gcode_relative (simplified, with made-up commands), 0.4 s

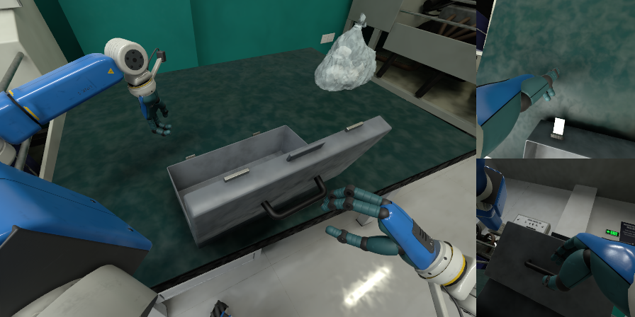R 366 -26 997, 3 89 -46, 31 43 85, 36, tips 15 21 124, 21 72 125, 4 73 125. L 515 431 938, 25 -67 -70, 14 -70 71, 0, tips 65 -95 79, 23 -80 105, 5 -84 111. Base. Camera 125 37 1343, 62 31 -72, 44 -90 0

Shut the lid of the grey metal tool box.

T1 G91 G1 X7.3 Y17.1 Z-6.7 A0.0 B0.0 C0.0 S33.9
T1 M100 (thumb) 0.3 3.0 -0.7
T1 M100 (index) 0.0 -2.0 -0.3
T1 M100 (middle) 0.0 -1.1 -0.5
T2 G91 G1 X-0.5 Y-0.2 Z0.6
